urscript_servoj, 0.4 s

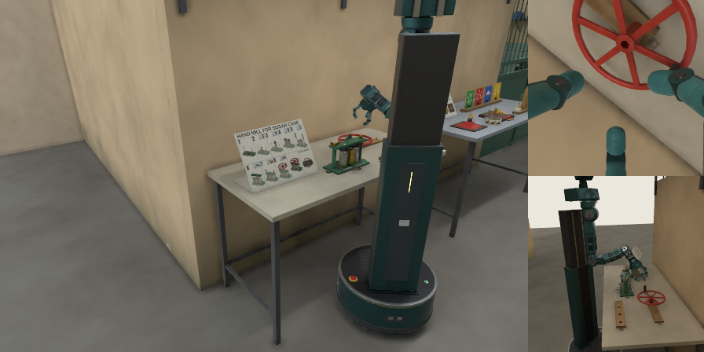R joints -35 -8 119 -48 -76 -95, 430 132 210, 47 17 -86, -68 70 -23, 60, tips 0 -38 153, 33 19 153, -33 19 153. Torso joints 836. Base. Camera -1694 490 797, 91 10 -41, 10 -99 -3
servoj([-0.6131, -0.1341, 2.0829, -0.8301, -1.3287, -1.6640])
rq_move(152)
set_thumb([0.000, -0.038, 0.153])
set_index([0.033, 0.019, 0.153])
set_middle([-0.033, 0.019, 0.153])
set_torso([0.836])
set_base([0.000, 0.000, 0.0000])

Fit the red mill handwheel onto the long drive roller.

servoj([-0.6201, -0.1435, 2.0919, -0.8331, -1.3223, -1.6619])
rq_move(151)
set_base([0.000, 0.000, -0.0001])
